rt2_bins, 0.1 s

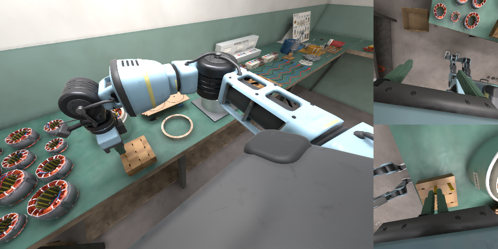R 503 5 93, 0 1 -100, 100 -3 0, 8. L 279 432 434, 0 0 -100, 0 -100 0, 110. Base. Head -36 48. Camera 193 -46 464, 54 -39 -74, -59 -81 0

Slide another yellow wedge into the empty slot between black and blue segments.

0 128 128 132 128 128 128 238 128 128 128 128 128 128 0 128 128 128 128 128
